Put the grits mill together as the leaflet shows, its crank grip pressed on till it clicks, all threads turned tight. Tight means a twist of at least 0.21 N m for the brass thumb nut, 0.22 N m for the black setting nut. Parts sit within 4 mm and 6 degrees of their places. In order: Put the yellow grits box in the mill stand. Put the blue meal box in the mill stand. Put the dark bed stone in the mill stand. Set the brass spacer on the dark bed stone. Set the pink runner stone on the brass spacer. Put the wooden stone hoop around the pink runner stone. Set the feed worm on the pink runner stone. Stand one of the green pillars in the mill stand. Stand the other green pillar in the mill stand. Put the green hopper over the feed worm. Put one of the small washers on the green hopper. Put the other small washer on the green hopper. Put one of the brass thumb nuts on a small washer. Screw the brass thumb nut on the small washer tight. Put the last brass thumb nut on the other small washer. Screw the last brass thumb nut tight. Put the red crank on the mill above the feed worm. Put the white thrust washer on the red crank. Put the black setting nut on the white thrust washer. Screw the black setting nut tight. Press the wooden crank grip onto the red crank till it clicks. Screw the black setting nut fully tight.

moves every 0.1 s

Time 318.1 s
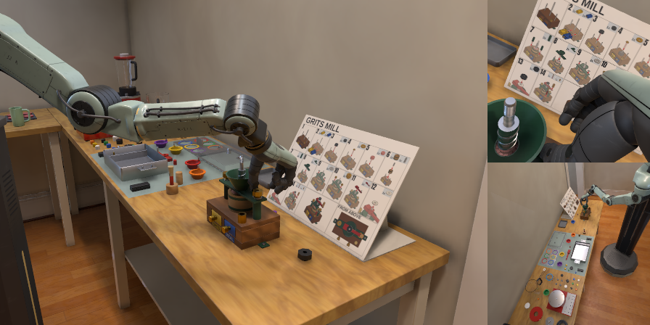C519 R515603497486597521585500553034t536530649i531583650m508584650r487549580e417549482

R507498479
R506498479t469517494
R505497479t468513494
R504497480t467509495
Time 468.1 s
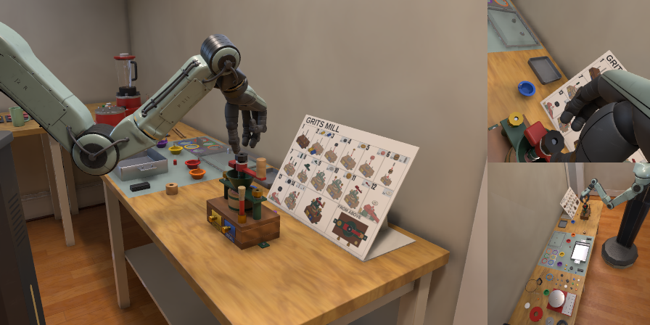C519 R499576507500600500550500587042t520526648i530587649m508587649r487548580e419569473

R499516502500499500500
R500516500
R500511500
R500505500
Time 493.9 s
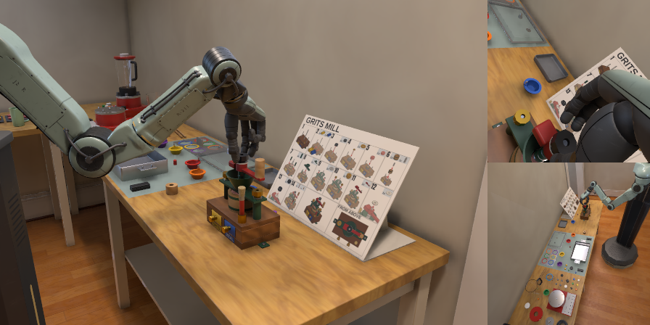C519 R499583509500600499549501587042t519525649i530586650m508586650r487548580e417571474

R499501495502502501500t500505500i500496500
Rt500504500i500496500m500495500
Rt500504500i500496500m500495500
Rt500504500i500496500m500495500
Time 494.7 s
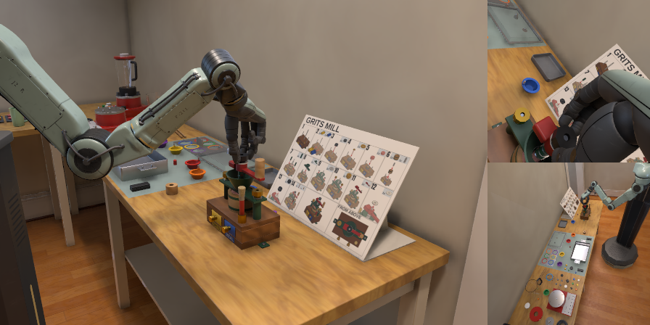C519 R499583507499600501551500586027t519533648i531579650m508577649r487549578e416572473

R499500500500506499500t502525493i499489497m500489496r500500496
R500500500500511499500t503525493i498487497m499488496r500500496
R500499501500513500500r500500497
R500499501500514500500r500500497
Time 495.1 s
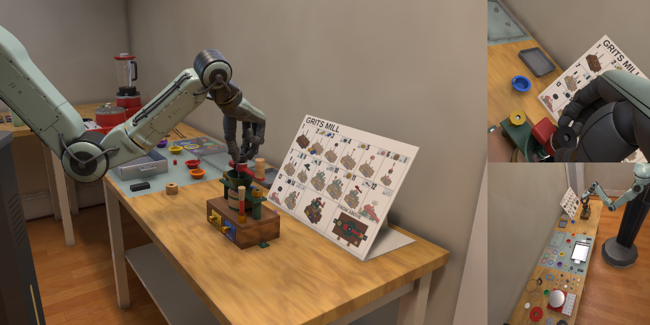C519 R499583508500600501564500577025t516533648i531577650m508577650r487549573e413574474

R501500500500514500500t507525492r500501497
R501500500500514500500
R500500500499514500500t510525492i498490496r500501497
R500500500499515500500
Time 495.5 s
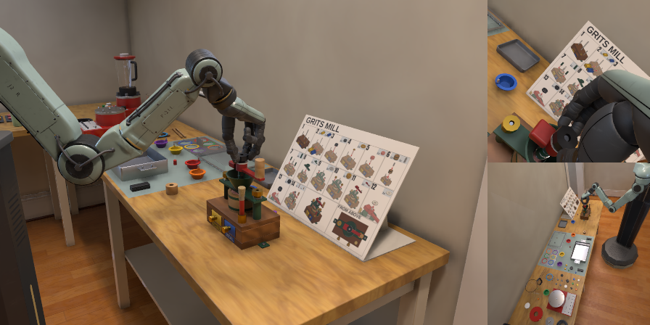C519 R499583508500600501578500562024t513534648i531576649m508577650r487550570e410576475

R501500500500515500500t513525493m500488495r500501498
R500499500500515500500
R500499500500515500500t515525493i498491498r499502499
R500500500500515500500t517525493m499487495
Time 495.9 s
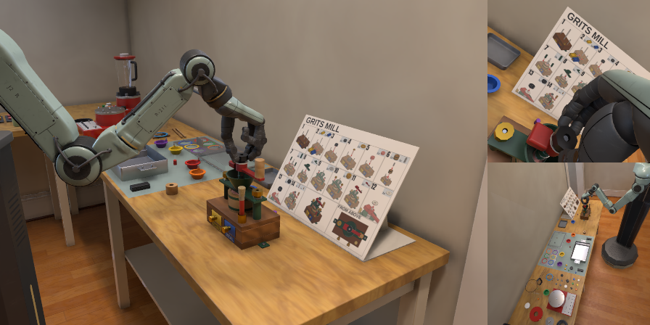C519 R499583507500600501590500544024t511534648i531577649m509578650r486552568e407577477

R500500500499515500500
R500500501499515500500t519525493i497490497r500500499
R500500501500515500500t520525492i497488496
R499500502500515500500
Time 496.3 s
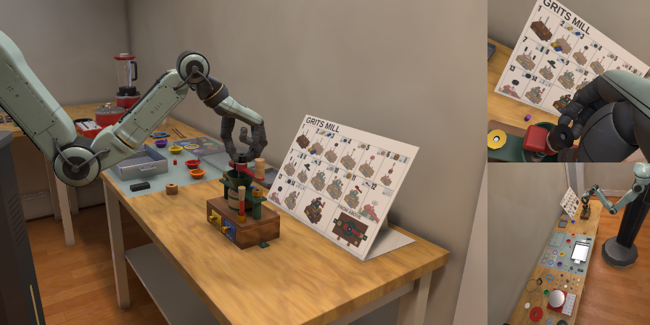C519 R500583506500600501597500524020t513535648i531578650m508571648r486552567e405578479

R498499505500515500500t520525492m499495497
R498499507499513500500
R498499507499509500500i497486495m500496498
R499499507500504500500
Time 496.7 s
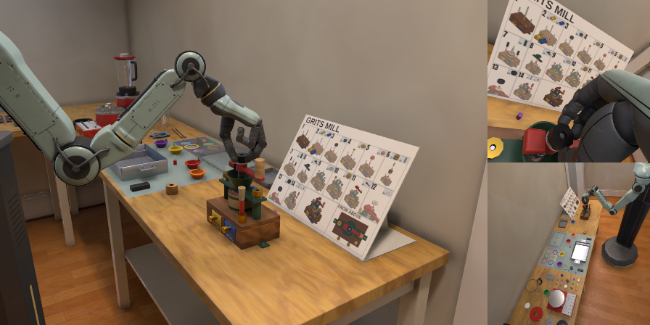C519 R499583506500600500600500509020t512536647i532578650m508572647r486552567e404578481

hold
hold
R499500502
hold
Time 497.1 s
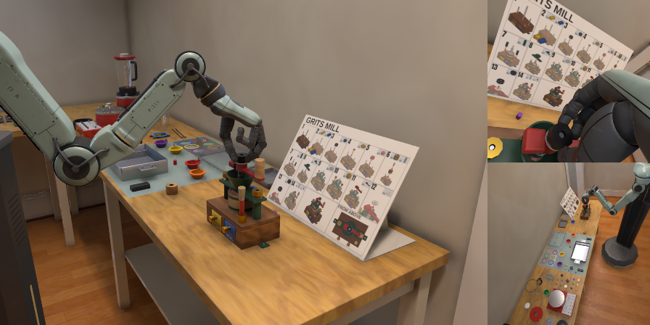C519 R499583505500600500600500509019t513537647i532579650m508571647r486552567e404579481

Ri496484495
hold
R500500501500500500500
hold
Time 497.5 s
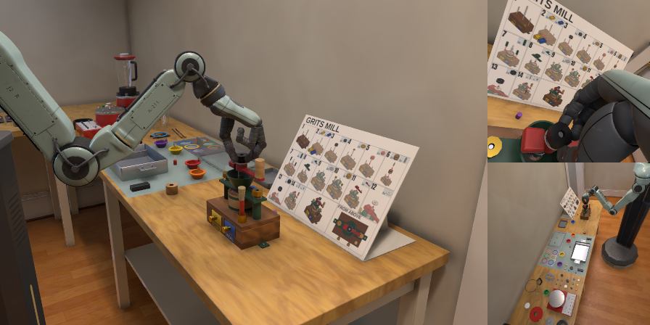C519 R499583505501600500600499510019t515537647i530579650m508569646r486552567e404579481

Rm499498500
hold
Rm500500501
R500500500500500500500
Rt518522493m500497498
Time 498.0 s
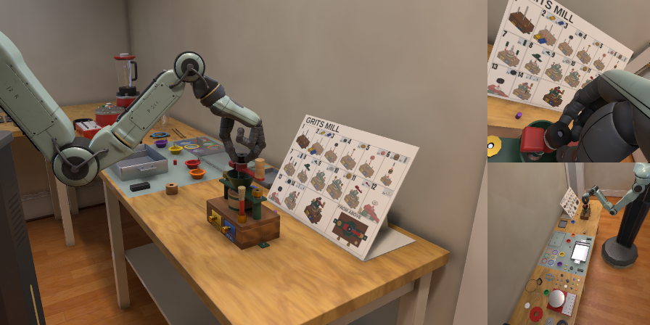C519 R499583505501600500599499510018t516537647i530580650m507569647r486552567e403579480

R500500501
hold
R500500503t510513497i498490497m501500500
R500499508500502501500t502502500i500498500m500501501
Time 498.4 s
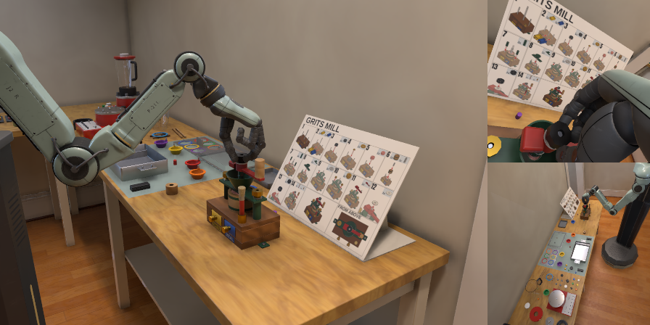C519 R499583505501600500600499510018t515536648i530580650m508566645r486552567e403579480

R499499510t500499500i500501500m500502501
R499499509m500502501
R499500508t503500500i500501500m500503501
R499500508i500501500m500503501
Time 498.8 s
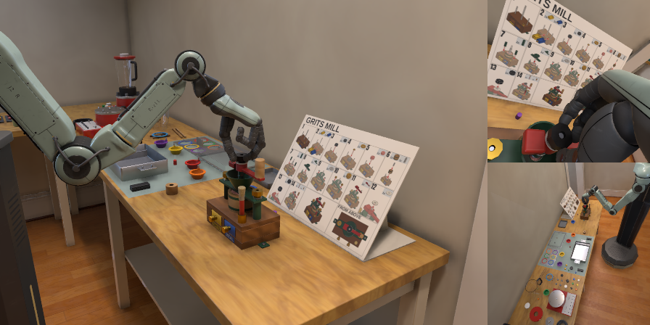C519 R499583506500600500600500508022t514534648i530582650m507567646r486552567e404578481

Rt502497500i500504500m500507501
Rt504492500i500507500m501518502r500498505
Rt505489500i500509500m502525503r500499506
Rt503493501i500505500m503523503r500499506
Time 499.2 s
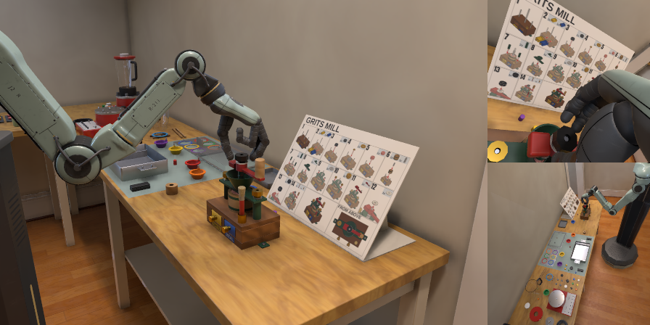C519 R499583508500600500600500508045t519525648i530590650m508588649r486550572e404578482

R500500500500500500500m501507502r500499506
Ri500499500m500498501r501499506
R500500498i500498500m499495500r501499505
hold
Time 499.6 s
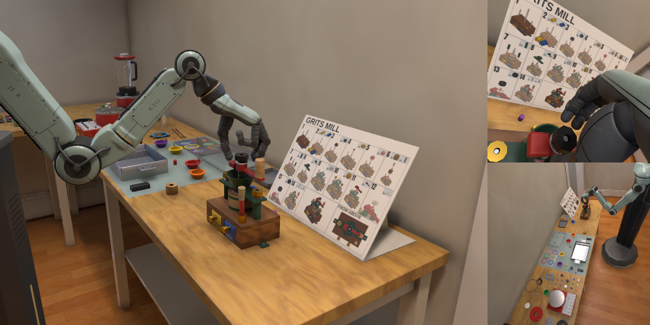C519 R499583508500600501600500508047t519523649i530589650m508590650r487549579e404578482

R500497501
R500487500m500499500
R497478496500499499500
R491475488500497498500
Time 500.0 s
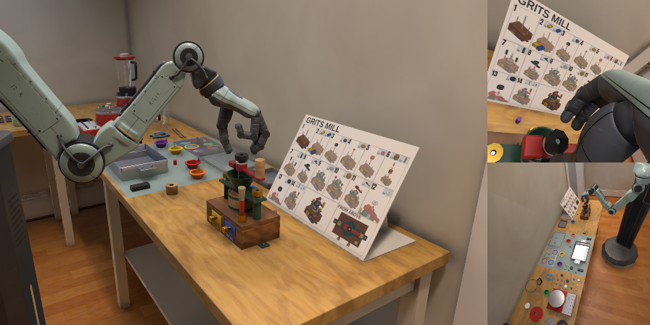C519 R498577506501600501600499509046t519523649i530589650m508589650r487549579e406577482

R483476479501495497500
R476482470501493496500
R472487465501491495500
R471489463501491495500
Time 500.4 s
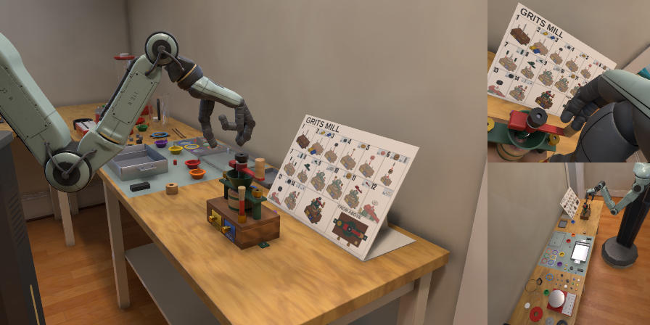C519 R488569493509600503597491520046t519523649i530589650m508589650r487549579e402580475

R472489463502491495500
R472490464501491495500
R474491467501492495500
R478492472501493496500
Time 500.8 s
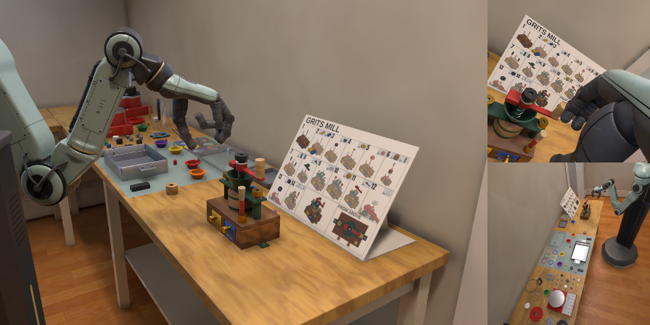C519 R477564478517598506593482532046t519523649i530589650m508589650r487549579e394584466

R483493477501494498500
R488495483500496499500
R492497488500498499500
hold
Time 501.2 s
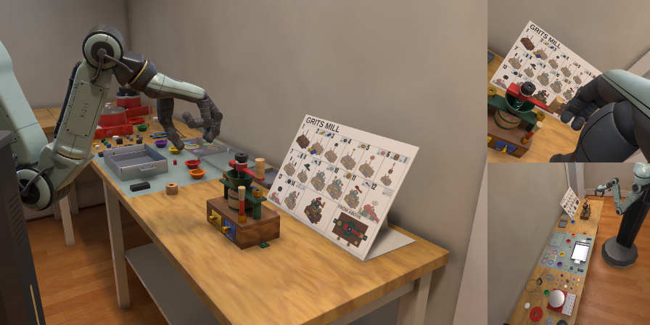C519 R473562472519598508591479537046t519523649i530589650m508589650r487549579e391585461

R498500499
hold
hold
hold
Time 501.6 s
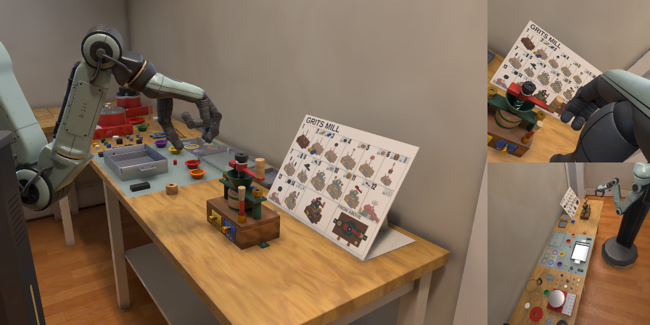C519 R472562472519598508591479537046t519523649i530589650m508589650r487549579e391585461

hold
hold
hold
hold
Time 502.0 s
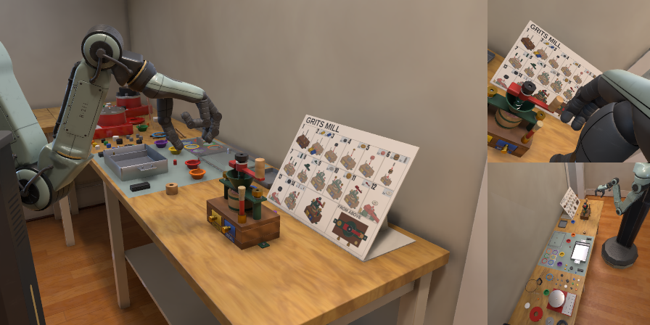C519 R472562472519598508591479537046t519523649i530589650m508589650r487549579e391585461

done
